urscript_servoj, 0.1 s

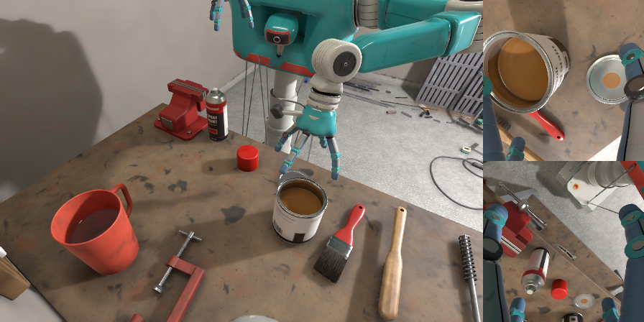R joints 103 46 -56 124 119 -98 15, 269 -93 1207, 0 0 -100, 0 100 0, 126, tips 0 -73 123, 72 0 123, 0 72 123, -72 0 123. L joints 84 64 -81 94 -95 72 -50, 555 299 1048, 28 2 -96, -15 -99 -6, 126, tips 0 72 123, 95 0 110, 0 -73 123, -95 0 110. Torso joints 513. Camera 974 401 1448, -60 -39 -70, -54 84 0
servoj([1.7969, 0.7960, -0.9789, 2.1591, 2.0771, -1.7128, 0.2633]) # right
rq_move(0) # right
set_thumb([0.000, -0.073, 0.123]) # right
set_index([0.072, 0.000, 0.123]) # right
set_middle([0.000, 0.072, 0.123]) # right
set_ring([-0.072, 0.000, 0.123]) # right
servoj([1.4719, 1.1187, -1.4193, 1.6342, -1.6574, 1.2530, -0.8785]) # left
rq_move(0) # left
set_thumb([0.000, 0.072, 0.123]) # left
set_index([0.095, 0.000, 0.110]) # left
set_middle([0.000, -0.073, 0.123]) # left
set_ring([-0.095, 0.000, 0.110]) # left
set_torso([0.513])

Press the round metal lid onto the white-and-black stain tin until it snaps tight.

servoj([1.7967, 0.7962, -0.9789, 2.1588, 2.0796, -1.7139, 0.2631]) # right
servoj([1.4768, 1.1019, -1.4178, 1.6265, -1.5825, 1.3120, -0.9895]) # left
set_thumb([0.000, 0.073, 0.123]) # left
set_index([0.097, 0.000, 0.108]) # left
set_ring([-0.097, 0.000, 0.108]) # left
